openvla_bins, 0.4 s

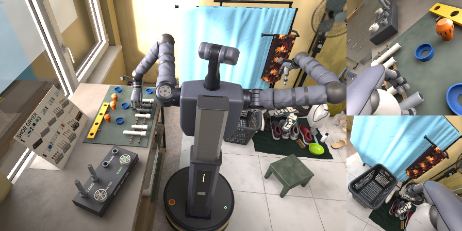R 682 -236 1452, 1 72 70, 11 -69 71, 96, tips 15 -12 123, 21 106 124, 4 106 125, -13 107 122, -28 104 102. L -254 -57 1585, 1 71 70, 11 -70 71, 34, tips 16 -22 125, 23 -72 126, 7 -71 126, -10 -40 66, -21 -39 59. Base. Camera 1113, -1 -72 -70

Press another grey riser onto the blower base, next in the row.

128 128 128 128 128 128 255 128 128 128 128 128 128 128 128 128 128 128 128 128 128 128 128 138 138 128 128 128 65 127 122 128 128 133 128 128 132 128 128 128 128 128 128 128 128 128 128
